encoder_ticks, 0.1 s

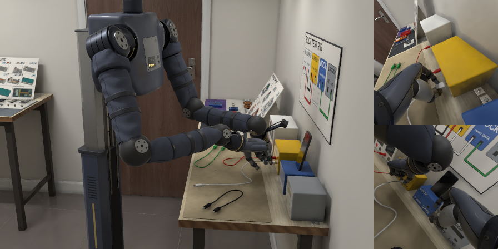R joints 25 24 -58 97 10 -33 27, 524 22 114, 31 26 -91, 70 59 40, 10, tips 15 29 124, 15 65 126, 6 43 74, -10 40 66, -21 39 59. L joints 21 2 -26 75 -29 -103 129, 533 226 48, 29 8 -95, 25 -97 -1, 3, tips 17 -34 124, 18 -60 125, 6 -45 63, -10 -43 56, -22 -42 50. Torso joints 837. Base. Camera 686 -1323 685, -30 90 -30, 95 32 1
2335,2325,1393,3151,2166,1672,2359,10,15,29,124,15,65,126,6,43,74,-10,40,66,-21,39,59,2284,2074,1757,2899,1717,879,3510,3,17,-34,124,18,-60,125,6,-45,63,-10,-43,56,-22,-42,50,837,0,0,2048

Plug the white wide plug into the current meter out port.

2337,2324,1392,3146,2168,1673,2358,10,15,28,124,15,65,126,6,44,74,-10,41,66,-21,39,59,2287,2074,1757,2893,1717,886,3511,0,21,-55,116,20,-39,116,6,-44,63,-10,-43,56,-22,-42,51,837,0,0,2048
